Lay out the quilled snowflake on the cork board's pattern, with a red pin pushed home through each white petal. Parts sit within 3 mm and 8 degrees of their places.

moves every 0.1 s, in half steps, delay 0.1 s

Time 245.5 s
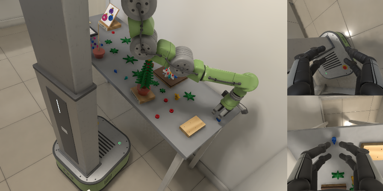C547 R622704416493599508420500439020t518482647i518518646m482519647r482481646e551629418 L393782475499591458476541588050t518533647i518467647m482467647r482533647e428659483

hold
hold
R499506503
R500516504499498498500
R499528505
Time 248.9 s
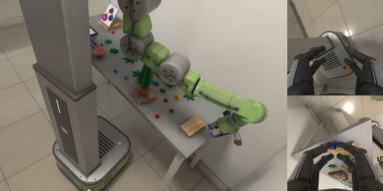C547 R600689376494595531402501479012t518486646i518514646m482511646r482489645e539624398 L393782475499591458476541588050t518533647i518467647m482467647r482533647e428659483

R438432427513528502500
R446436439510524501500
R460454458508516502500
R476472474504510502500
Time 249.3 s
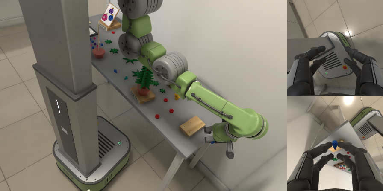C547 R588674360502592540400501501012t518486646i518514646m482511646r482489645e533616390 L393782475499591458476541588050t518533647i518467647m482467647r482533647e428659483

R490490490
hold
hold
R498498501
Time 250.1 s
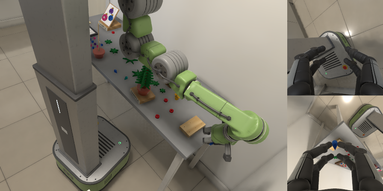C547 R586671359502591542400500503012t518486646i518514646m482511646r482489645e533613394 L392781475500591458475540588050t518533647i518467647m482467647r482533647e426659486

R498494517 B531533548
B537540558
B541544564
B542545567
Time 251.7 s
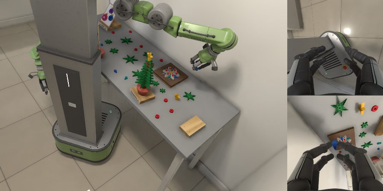C547 R590671470485591539407500464012t518486646i518514646m482511646r482489645e529614478 L367782501516591461442540571050t518533647i518467647m482467647r482533647e395659522

hold
hold
hold
R497498510498508500500
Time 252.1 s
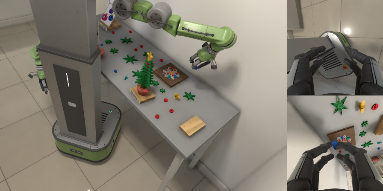C547 R590671471485591539407500464012t518486646i518514646m482511646r482489645e529614478 L367782501516591461443541571050t518533647i518467647m482467647r482533647e395659523

R493498529496516498500
R486516556490530497500
R478536579486544497500
R470556596482550498500
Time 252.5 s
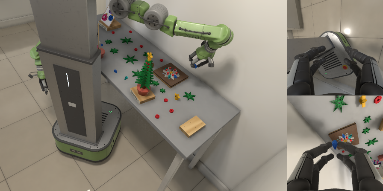C547 R588674479493593536402500480012t518486646i518514646m482511646r482489645e519623486 L367782501516591461442541571050t518533647i518467647m482467647r482533647e395659522

R462566602478550498500
R456568603476550500500
R452566597478546502500
R454558585482538504500
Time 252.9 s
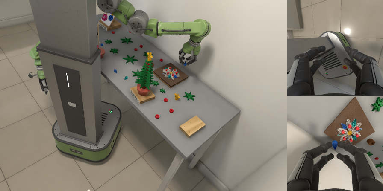C547 R580688500503598520401500516012t518486646i518514646m482511646r482489645e500637497 L367782501516591461442541571050t518533647i518467647m482467647r482533647e395659522

R461550566484530504500
R476540539492520503500
R491532515
R498518502
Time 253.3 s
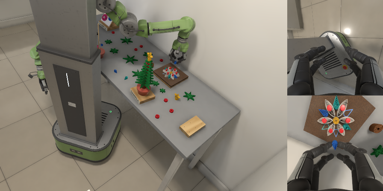C547 R573697512504599510406500534012t518486646i518514646m482511646r482489645e495641498 L366782501516591461443541571050t518533647i518467647m482467647r482533647e395659522

R500506498500500500500
hold
hold
hold
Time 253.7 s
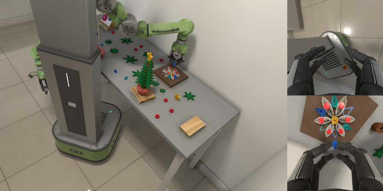C547 R573700512504599510406500535012t518486646i518514646m482511646r482489645e494642498 L367782501516591461442541571050t518533647i518467647m482467647r482533647e395659522

hold
R500500502
hold
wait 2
R498506498
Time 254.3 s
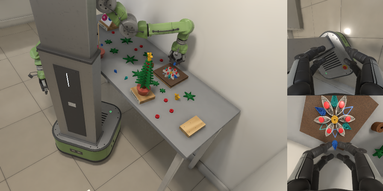C547 R573700512504599510406500535012t518486646i518514646m482511646r482489645e494642498 L367782501516591461442541571050t518533647i518467647m482467647r482533647e395659522

R498514498
R498524498
R498528498500502500500
R498524498
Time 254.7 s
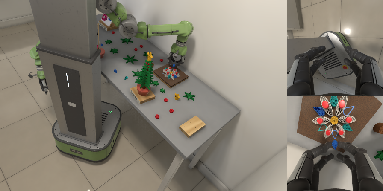C547 R573704512504599510406500535012t518486646i518514646m482511646r482489645e494643498 L367782501516591461442541571050t518533647i518467647m482467647r482533647e395659522

R500516500
R500508500
hold
hold
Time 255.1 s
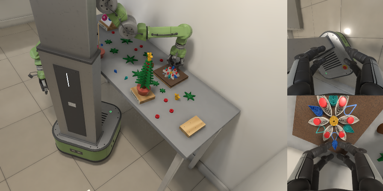C547 R573707512504599510406500535012t518486646i518514646m482511646r482489645e494644498 L367782501516591461442541571050t518533647i518467647m482467647r482533647e395659522

Ri500498499
Rt500501500i500499500
Rt500499500i500501500m500501500r500499500
Rt500498500i500501500m500502500r500498500
Rt500498500i500502500m500503500r500497500
Rt500498500i500503500m500503500r500497500
Rm500504501r500496501
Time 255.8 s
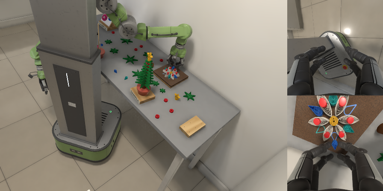C547 R573707512504599510406500535015t518484647i518515646m482513646r482487645e494644498 L367782501516591461442541571050t518533647i518467647m482467647r482533647e395659522

Rt500499500
Rm500503501r500497501
R503500510
R506498519500498500500
R508498523m500501500
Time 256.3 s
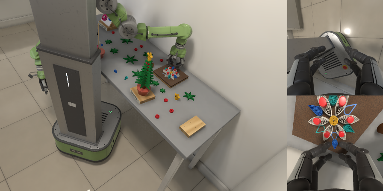C547 R573707513504599510406500535019t518482647i518518647m482517647r482483646e494644498 L367782501516591461442541571050t518533647i518467647m482467647r482533647e395659522

R508498523
R505498514
hold
hold
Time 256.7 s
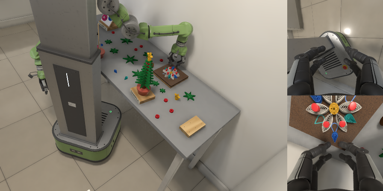C547 R575707517504599510406500535019t518482647i518518647m482518647r482483647e497644499 L367782501516591461442541571050t518533647i518467647m482467647r482533647e395659522

Rt500503500i500497500m500497500r500503500
Rt500505500i500495500m500495500r500505500
Rt500505500m500495500
Rt500505500i500495500m500495500r500505500
Rt500502499i500498499m500498499r500502499
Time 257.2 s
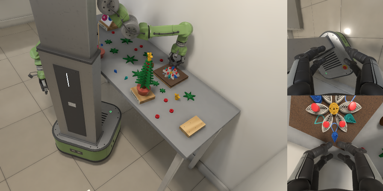C547 R575707517504599510406500535010t518487647i518513647m482513647r482487647e497644499 L367782501516591461442541571050t518533647i518467647m482467647r482533647e395659522

Rt500503499i500496499m500496499r500504499
Rt500501500i500499500m500499500r500501500
Rt500502499i500497499m500497499r500503499
Rt500501500
Ri500499500m500499500r500501500
Ri500499500m500499500r500501500
hold
Rt500499501i500501501m500500501r500499501
Rt500501500i500499500m500499500r500501500
hold
Rt500499500i500500501m500501500r500499500
Rt500499501i500501501m500501501r500499501
R500500498
hold
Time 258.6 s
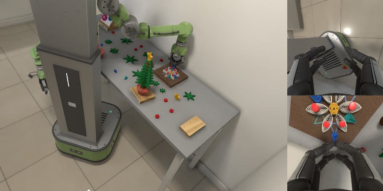C547 R575707517504599510406500535003t518490646i518509647m482509646r482491646e497644499 L367782501516591461442541571050t518533647i518467647m482467647r482533647e395659522

R497500492
R493498487
R492498483
R492498483
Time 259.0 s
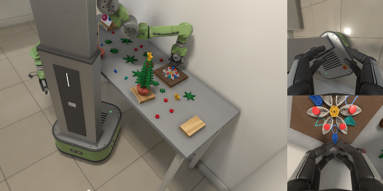C547 R574707515503599510406500534003t518490647i518509647m482510647r482491647e495644498 L367782501516591461442541571050t518533647i518467647m482467647r482533647e395659522

R494498483
R495500486
R495500492
R498500496
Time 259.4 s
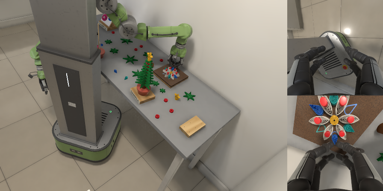C547 R573707512504599510406500535003t518490647i518509647m482510647r482491647e494644498 L367782501516591461442541571050t518533647i518467647m482467647r482533647e395659522

hold
hold
hold
R498498498
R497498494
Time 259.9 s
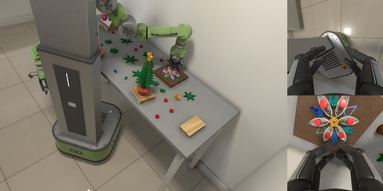C547 R573707511504599510406500535003t518490647i518509647m482510647r482491647e494644498 L367782501516591461442541571050t518533647i518467647m482467647r482533647e395659522

hold
R500500498
hold
hold
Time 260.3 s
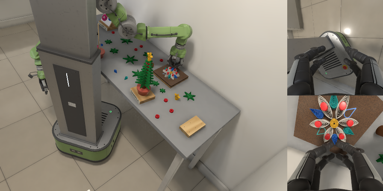C547 R573707511504599510406500534003t518490647i518509647m482510647r482491647e494644498 L367782501516591461442541571050t518533647i518467647m482467647r482533647e395659522

hold
R498486500t500498500i500502500m500502500r500498500
R500470500t500493500i500508500m500508500r500492500
R505452506500508500500t500491500i500509500m500509500r500491500
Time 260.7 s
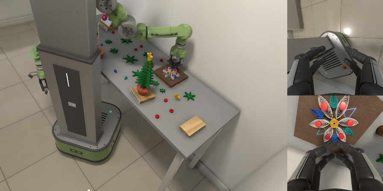C547 R573705511504599510406500535005t518489647i518510647m482510647r482490647e494643498 L367782501516591461442541571050t518533647i518467647m482467647r482533647e395659522

R509440513502518500500
R511448533502534498500
R505464554502546498500
R481486574502544500500
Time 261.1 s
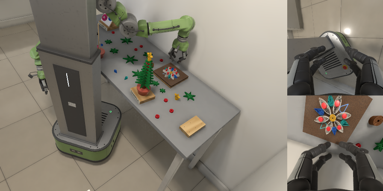C547 R574695514506599510412500547021t518481647i518518647m482518647r482482647e495641498 L367782501516591461442541571050t518533647i518467647m482467647r482533647e395659522

R454508585500534502500
R431522590498516504500e467506495
R417526589496498504500e469502491
R406528586494482505500
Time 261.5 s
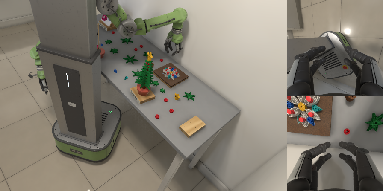C547 R566695532507599507426501567021t518481647i518518647m482519647r482481647e491643499 L367782501516591461442541571050t518533647i518467647m482467647r482533647e395659522

R404528584495470507500
R404524584495462507500
R402524582493456507500
R402520580493448507500
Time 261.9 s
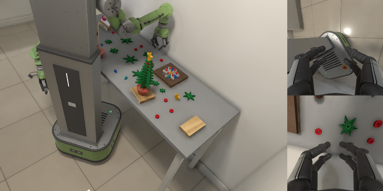C547 R543701552503600502413501549021t518481647i518518647m482519647r482481647e487644497 L366782501516591461443541571050t518533647i518467647m482467647r482533647e395659523

R404514580492442505500
R404510580494436505500
R408506580494432503500
R413502577492428503500
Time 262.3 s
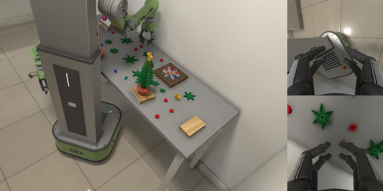C547 R525704567501600497401501514021t518481647i518518647m482519647r482481647e489644501 L366782501516591461442541571050t518533647i518467647m482467647r482533647e395659522

R419496575492426501500
R425492572494422501500
R433488569496422500500
R442482566498422500500
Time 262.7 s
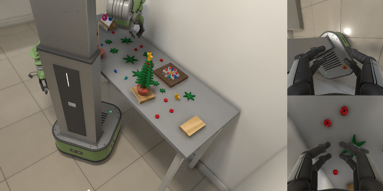C547 R506704585505599491411501454021t518481647i518518647m482519647r482481647e490641516 L366782501516591461443541571050t518533647i518467647m482467647r482533647e395659522

R452478561498422498500
R463478554498426498500e490476543
R475480547500436500500e492476535 Le502502500
R487486531500454502500
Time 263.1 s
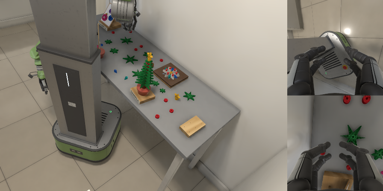C547 R497700597511599493444500417021t518481647i518518647m482519647r482481647e488638524 L366782501516591461443541571050t518533647i518467647m482467647r482533647e395658523

R496496517500472502500
R501498508502488500500
hold
hold
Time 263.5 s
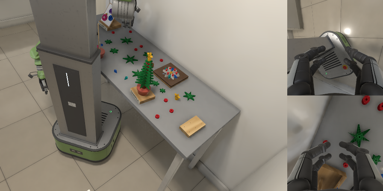C547 R495699602512599495466500406021t518481647i518518647m482519647r482481647e487635528 L367782501516591461443541571050t518533647i518467647m482467647r482533647e395659522

hold
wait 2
R500498496
hold
hold
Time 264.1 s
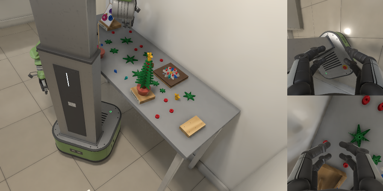C547 R495698602512599496465500406021t518481647i518518647m482519647r482481647e487635527 L366782501516591461443541571050t518533647i518467647m482467647r482533647e395659522

R502500498
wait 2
B498503493
B496508481
B493515467
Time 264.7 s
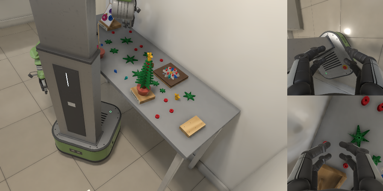C547 R496699601512599495464500407021t518481647i518518647m482519647r482481647e487635527 L366782502516591461443541572050t518533647i518467647m482467647r482533647e395659523

B490521455
B487525444
B485529435
B484532429
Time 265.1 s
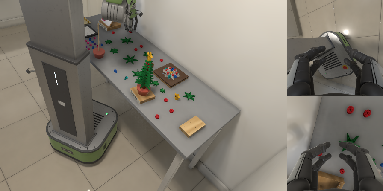C547 R501699589511599494451500413021t518481647i518518647m482519647r482481647e483635518 L358782510510591459454541579050t518533647i518467647m482467647r482533647e391659526

B484534425
B484534424
B484533426
B485531430
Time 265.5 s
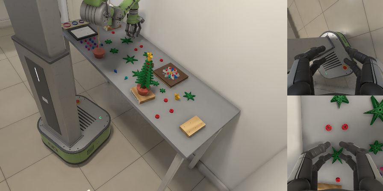C547 R505698569509599492433500426021t518481647i518518647m482519647r482481647e472635505 L348782524501591458473541587050t518533647i518467647m482467647r482533647e384659532

B487528437
B488524446
B490519456
B493514469
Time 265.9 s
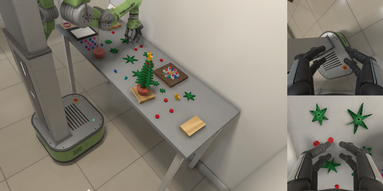C547 R505698552508599490420500440021t518481647i518518647m482519647r482481647e458635494 L342782538493591458491541591050t518533647i518467647m482467647r482533647e378659540

B496508483
hold
hold
hold
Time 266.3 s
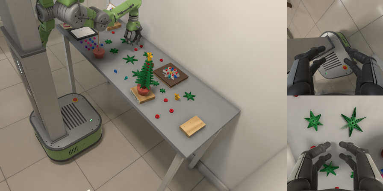C547 R505698549507599490418500443021t518481647i518518647m482519647r482481647e456635493 L342782540491591459493541591050t518533647i518467647m482467647r482533647e378659541

hold
hold
hold
R499484498
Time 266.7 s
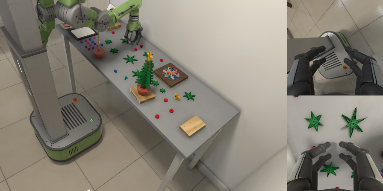C547 R505699549507599490418500443021t518481647i518518647m482519647r482481647e456635493 L342782540491591459493541591050t518533647i518467647m482467647r482533647e378659541

R499472496
R493462485499500498500
R482458470495498497500
R465462443489494493500
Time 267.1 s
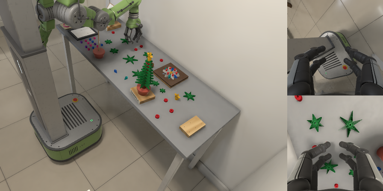C547 R504692547508599489418500443021t518481647i518518647m482519647r482481647e455634492 L342782540491591459493541591050t518533647i518467647m482467647r482533647e378659541

R447470419487490490500
R435476403484486487500
R429480395483482486500
R426484392484478487500
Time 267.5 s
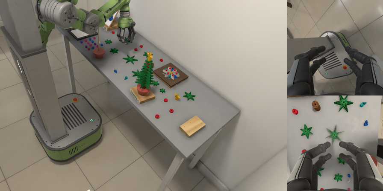C547 R491686527519596480425501434021t518481647i518518647m482519647r482481647e441632472 L342782540491591459493541591050t518533647i518467647m482467647r482533647e378659541

R426488395485476489500e446496388
R426490395485472489500e458508380 Le505502496
R424490394485470489500e473512370 Le502498499
R427490394489468491500e496510364
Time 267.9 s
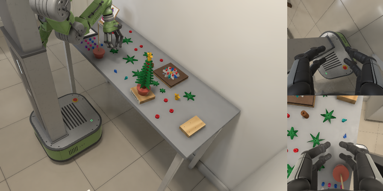C547 R477683508531592477437501422021t518481647i518518647m482519647r482481647e433632453 L342782540491591459493541591050t518533647i518467647m482467647r482533647e378659541

R433492400492468494500 Le497498503
R451496415495474497500
R474502436498484501500
R503516463501504507500e468518469 Le499500498
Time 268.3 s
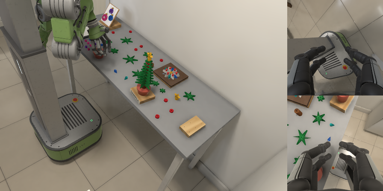C547 R465681487539590482456502410021t518481647i518518647m482519647r482481647e437632422 L342782540491591459493541591050t518533647i518467647m482467647r482533647e378659541

R529528488502522511500e416538522
R552542505503542510500e402552576 Le505502496
R567556514504556507500
R570566514504556505500
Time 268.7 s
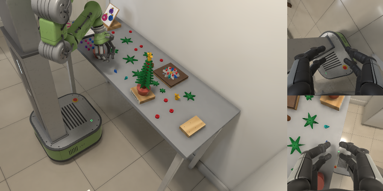C547 R472688486529593477437500422021t518481647i518518647m482519647r482481647e423639428 L342782540491591459493540591050t518533647i518467647m482467647r482533647e378659541

R559568510504546502500
R536556506503528500500
R515538503502512499500
R503520500
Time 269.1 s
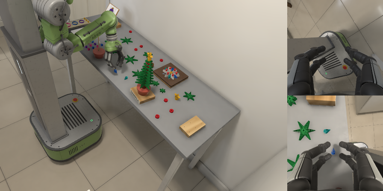C547 R482701488519594472418500443021t518481647i518518647m482519647r482481647e421648446 L342782540491591459493541591050t518533647i518467647m482467647r482533647e378659541

hold
R497500500500500500500
hold
hold
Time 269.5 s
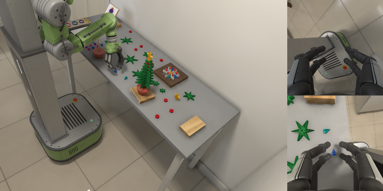C547 R482703488520594472417500444021t518481647i518518647m482519647r482481647e421649447 L342782540491591459493541591050t518533647i518467647m482467647r482533647e378659541

hold
hold
hold
R502500499
hold
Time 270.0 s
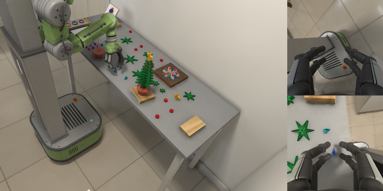C547 R482703488520594472418500443021t518481647i518518647m482519647r482481647e421649447 L342782540491591459493541591050t518533647i518467647m482467647r482533647e378659541

hold
hold
R501508504
R502516506
R504528507
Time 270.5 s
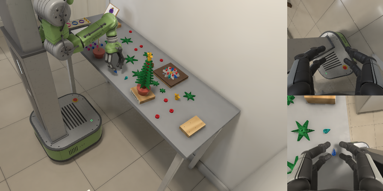C547 R483704488520594472417500444021t518481647i518518647m482519647r482481647e421649447 L342782540491591459493541591050t518533647i518467647m482467647r482533647e378659541

R504534507
R503532503
R501522502
hold
